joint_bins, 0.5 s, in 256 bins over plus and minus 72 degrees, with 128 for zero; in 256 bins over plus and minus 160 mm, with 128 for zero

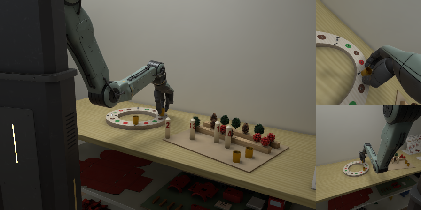R joints 19 20 85 6 -69 -11, 692 -165 57, 0 0 -100, 99 -15 0, 33, tips 19 30 149, 31 82 150, 8 83 150, -13 48 80. Torso joints 647. Base. Camera -813 -559 506, 93 26 -26, 27 -96 1

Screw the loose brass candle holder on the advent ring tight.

138 142 106 166 112 55 75 128 128 128 128 128 128 128 128 128 128 128 128 128 128 128 128
